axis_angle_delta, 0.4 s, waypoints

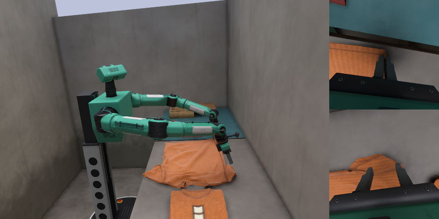R 817 -255 128, 32 2 -95, 5 -100 0, 53. L 777 294 28, 1 0 -100, 100 1 1, 4. Base. Camera 615 -1558 840, -12 95 -28, 99 10 -8

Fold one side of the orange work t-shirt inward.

right position: 0.8 -0.7 -2.5; rotation: 0.05 -0.12 0.99 15.2
left position: 0.0 0.0 0.0; gripper: 0.0
